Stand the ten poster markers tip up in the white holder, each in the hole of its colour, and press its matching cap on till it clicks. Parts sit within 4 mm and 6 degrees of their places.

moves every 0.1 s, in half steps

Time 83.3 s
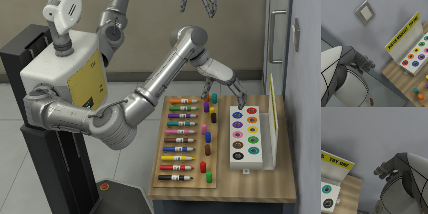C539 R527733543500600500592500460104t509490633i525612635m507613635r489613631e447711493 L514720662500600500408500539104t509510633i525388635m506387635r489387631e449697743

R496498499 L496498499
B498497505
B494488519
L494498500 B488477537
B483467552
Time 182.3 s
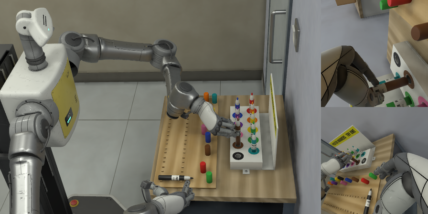C539 R480774495482532593594534506104t509490633i525612635m506613635r489613631e381772442 L540790566589545504495502600006t516467634i517436636m507453577r490456569e476772674

L499512501
L496520502
L496524502
L499518501
hold
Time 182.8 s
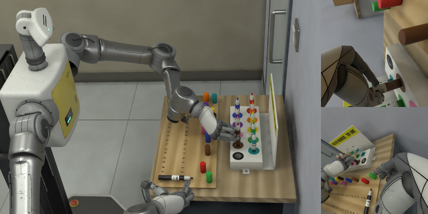C539 R480774495482532593594534506104t509490633i525612635m506613635r489613631e381772442 L540795566589545504495502600006t516467634i517436636m507453577r490456569e475775673

hold
hold
L497506503500500503500t500499500i500501500
L497516503502500504500t500501500i500501500
L497520503i500499500
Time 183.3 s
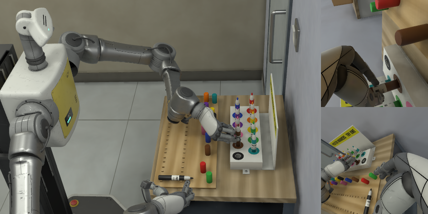C539 R480774495482532593594534506104t509490633i525612635m506613635r489613631e381772442 L540796566589546504495501600007t516467634i517436636m507453577r490456569e474776673

L497516503
L497510503t500501500i500498500
hold
L499500501t499505500i499495500
L494496500t499507500i499490500m500500502r500500501
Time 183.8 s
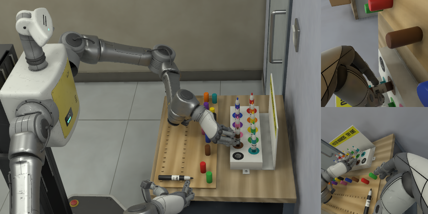C539 R480774495482532593594534506104t509490633i525612635m506613635r489613631e381772442 L540800566588547504495501600011t515470634i517433636m507453577r490456569e474778673

L477484501500500508500t499505500r500501502
L457470499501502520500t500501500i500495500m500500502r500501502
L440460494500502530500e523436502
L433462487501502537500m500500501r500500501
L437474480503504541500
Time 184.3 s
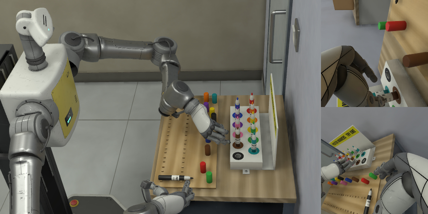C539 R480774495482532593594534506104t509490633i525612635m506613635r489613631e381772442 L529794564578562504496500600019t515474634i517425636m507453580r490457571e477767674

L448486474502504542500
L455492469502504542500
L458494469500504541500
L459494470500504541500
L459496470500504541500
